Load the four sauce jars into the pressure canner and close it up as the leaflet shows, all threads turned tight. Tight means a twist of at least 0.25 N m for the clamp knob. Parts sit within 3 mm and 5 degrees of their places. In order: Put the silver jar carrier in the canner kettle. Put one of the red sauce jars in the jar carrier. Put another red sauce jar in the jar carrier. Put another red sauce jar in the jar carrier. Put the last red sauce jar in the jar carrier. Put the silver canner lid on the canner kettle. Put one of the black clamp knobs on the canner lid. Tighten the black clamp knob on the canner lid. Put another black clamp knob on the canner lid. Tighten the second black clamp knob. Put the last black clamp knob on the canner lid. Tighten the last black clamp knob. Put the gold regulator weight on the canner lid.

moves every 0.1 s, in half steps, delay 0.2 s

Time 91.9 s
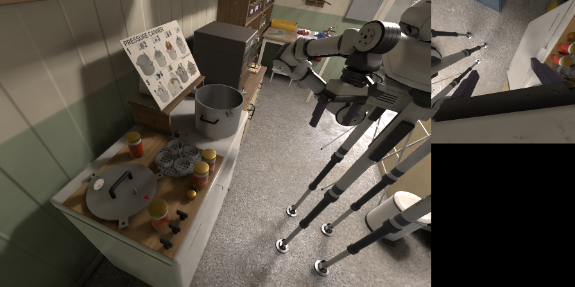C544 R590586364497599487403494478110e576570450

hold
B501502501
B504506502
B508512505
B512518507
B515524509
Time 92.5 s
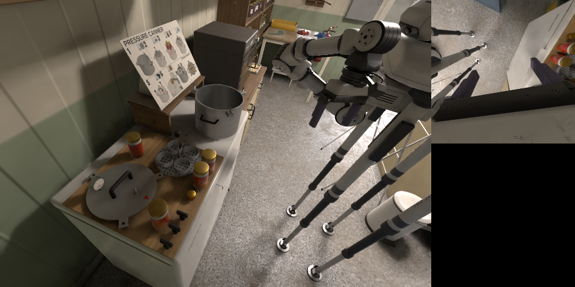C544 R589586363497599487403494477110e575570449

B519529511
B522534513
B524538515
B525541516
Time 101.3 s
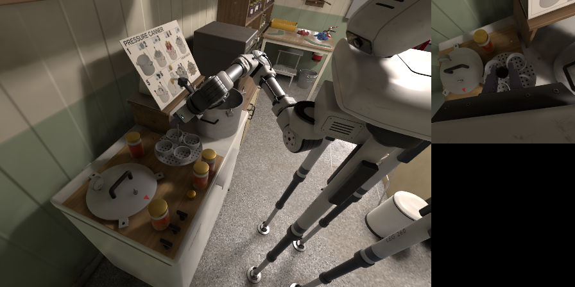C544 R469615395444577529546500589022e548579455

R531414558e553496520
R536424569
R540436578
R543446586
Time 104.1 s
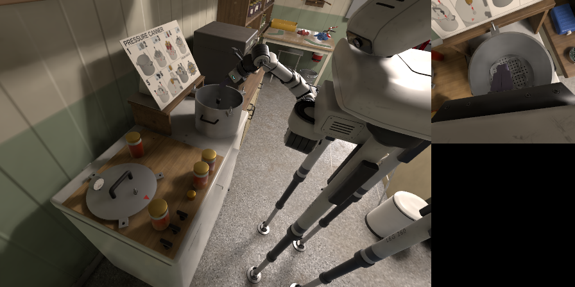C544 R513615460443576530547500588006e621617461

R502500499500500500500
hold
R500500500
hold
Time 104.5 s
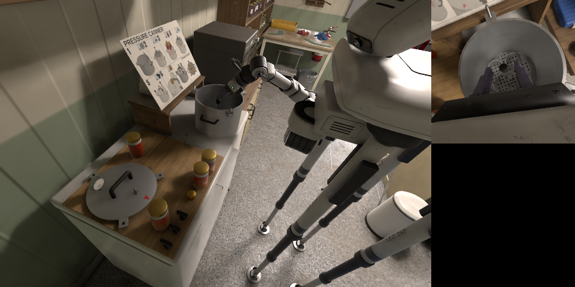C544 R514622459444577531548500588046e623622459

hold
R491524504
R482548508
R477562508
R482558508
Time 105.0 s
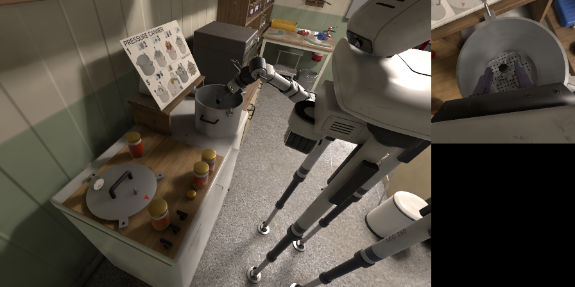C544 R512626460444577531548500588046e623623459

R489536505
hold
R500502500
R500500500500500500460
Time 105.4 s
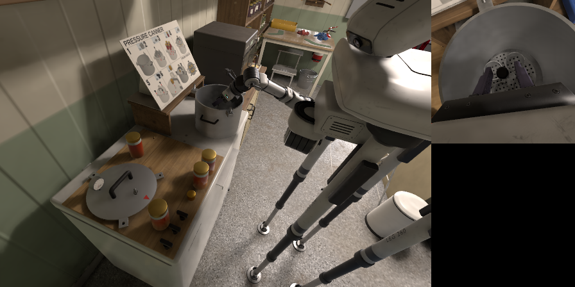C544 R509635461443577530547500588046e622630458

R500500500500500500460
R500498500500500500460
hold
R500500500500500500460
R500502500500500500472
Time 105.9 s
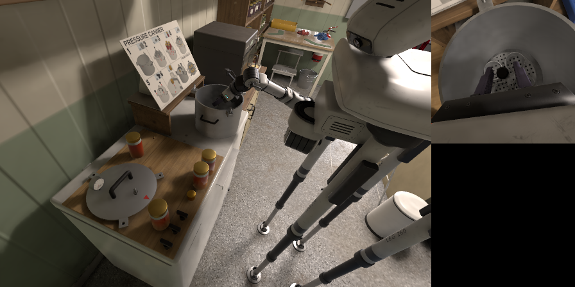C544 R509635461443577530547500588035e622630458

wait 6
R501494502
R502486504500502500500
R506482508500506500500
R509486511500510500500
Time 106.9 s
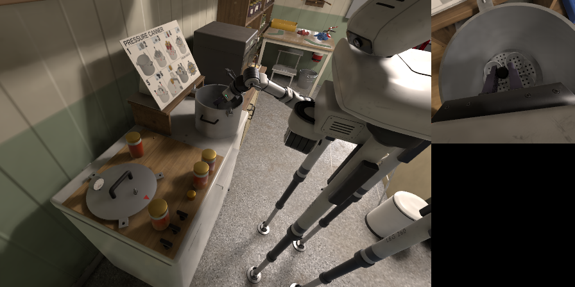C544 R509635461443577530547500588022e622630458

R509490509
hold
hold
hold
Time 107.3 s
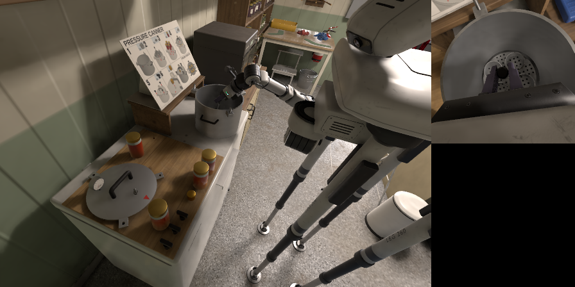C544 R511632463445577533552500586022e622628459

R500506500
R498512501500502500500
R497514499
R499512498
R502508499
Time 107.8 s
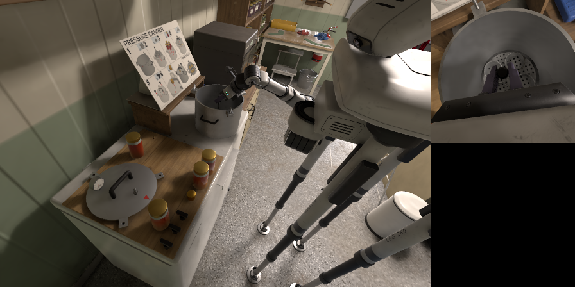C544 R510633463445577533552500585022e622628458

hold
hold
R500504500500500500525
hold
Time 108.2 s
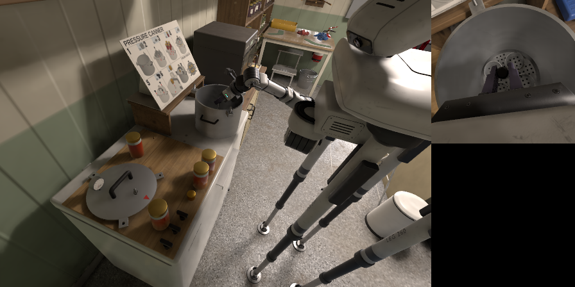C544 R510635463445577534553500585022e622629458

hold
hold
hold
R500498500
R500494500
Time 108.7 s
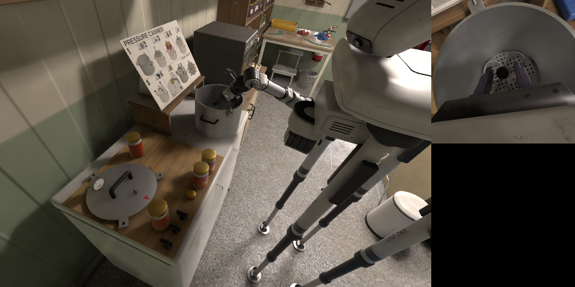C544 R510635463445577534553500585047e623630458

R505476496
R508454490
R501430478499500498500
R483418464496502495532
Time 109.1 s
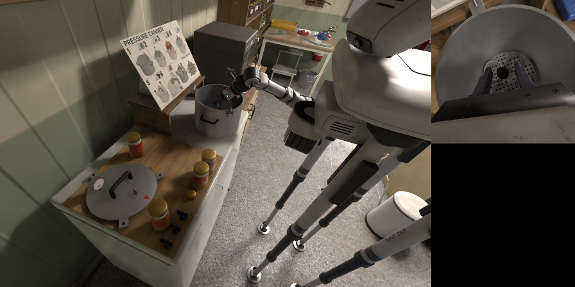C544 R511633463445577534553500585047e623628458

R452434447492504493500
R425462437489506490500
R409486434488506488500
R406496433488506488500
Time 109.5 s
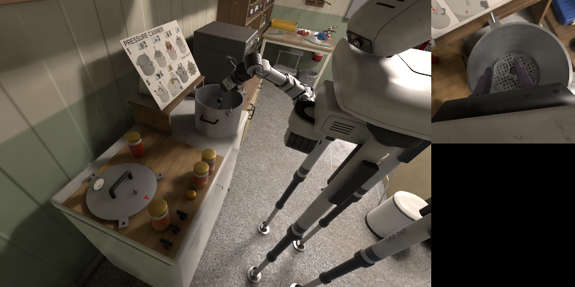C544 R507619456448579532554501584047e613614464

R406502433489506490500
R404506434489506490500e369464496
R405512436486508489500e368474485
R407514435485508487500e381460475
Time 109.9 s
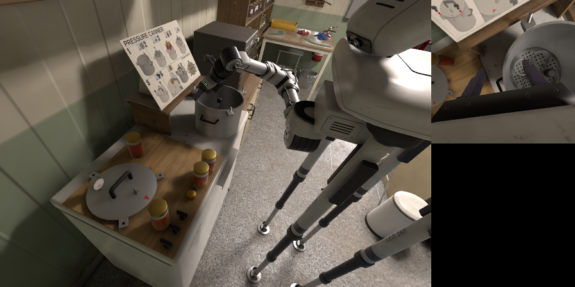C544 R488617442457586527558503582079e586601468

R409516434487508486500e392446466
R409518434487508486500
R409524434487508486500
R410528433484510485500
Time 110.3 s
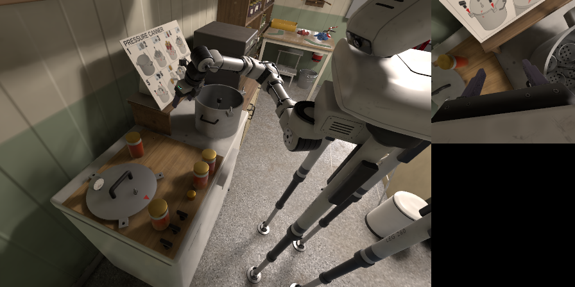C544 R468620429467592521563505578079e561592464

R412530432486510484500
R412530432485510482500
R412530432485510482500
R412530432485512481500
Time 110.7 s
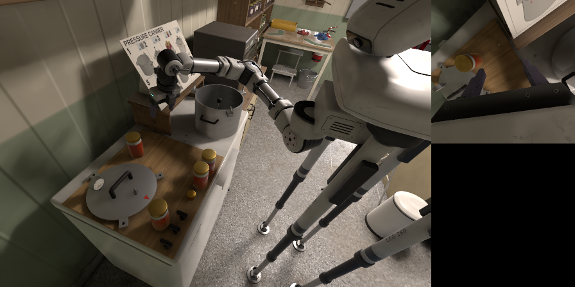C544 R450626415479597513569505572079e537590453

R414528431485512481500
R420526435485512481500
R449518460490508487500
R480508485
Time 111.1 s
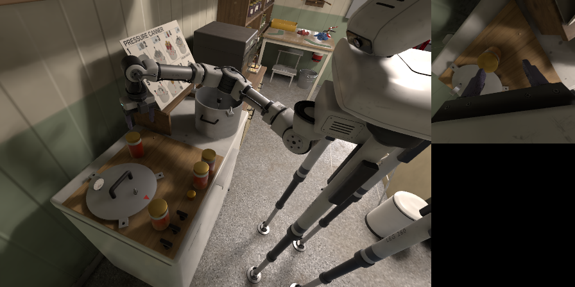C544 R432632401494600504575502566079e516592435

hold
hold
hold
hold
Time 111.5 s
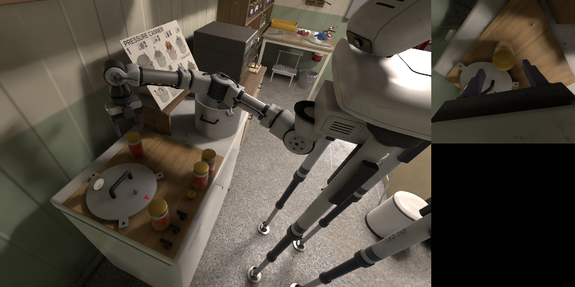C544 R425634396500600500578500563079e509593425

R500526504
R501554506
R500570504
R499564503
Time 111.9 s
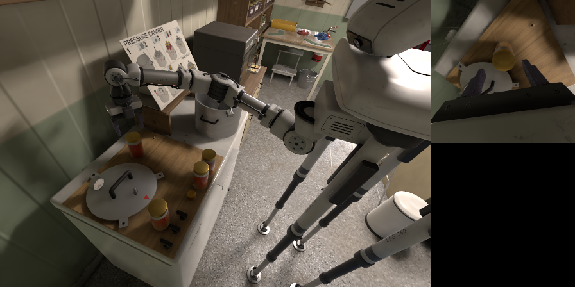C544 R425635396500600500577500563079e509594426

R500540500
hold
hold
R500500500500500500460
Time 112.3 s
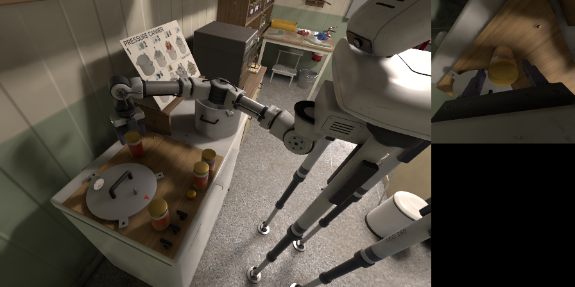C544 R425648397500600500577500563079e509600428

R500500500500500500460
R500500500500500500460
hold
R500500500500500500460
R500500500500500500460
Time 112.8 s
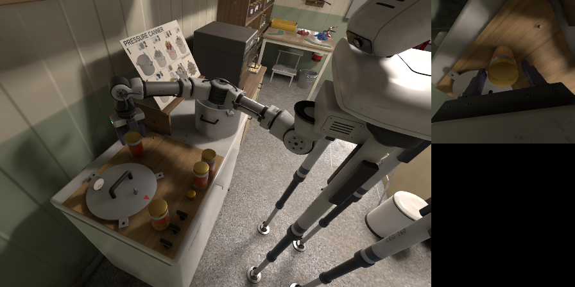C544 R425648396500600500577500563068e509600428

R500500500500500500490
R500500500500500500490
R500500500500500500490
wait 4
R500478500
R505456502
R527432512500504500500
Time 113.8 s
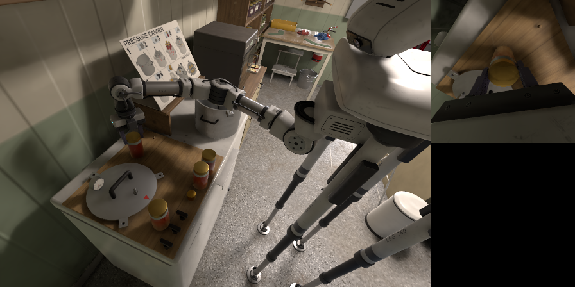C544 R425648396500600500577500563057e509600428

R551420525500506500500
R570422534500508500500e554452557
R579432539500510500500e563452561
R584440541500512500500
